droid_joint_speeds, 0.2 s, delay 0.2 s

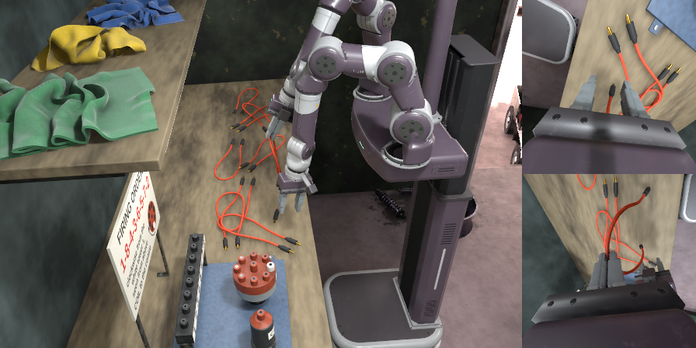R joints -33 5 28 114 -60 16 4, 418 -20 1097, 46 1 -89, -89 8 -46, 6. L joints -15 21 53 100 57 -4 -118, 378 121 912, 18 2 -98, 95 25 17, 45. Torso joints 813. Base. Camera 453 1207 1831, 0 -81 -58, -100 4 -6

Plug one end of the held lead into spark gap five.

[0.01, 0.03, -0.14, 0.07, 0.14, 0.02, -0.15, 1.00, 0.05, -0.76, 1.13, -0.65, -0.76, -0.03, 0.77, 0.52, -0.022, 0.000, 0.000, 0.00]
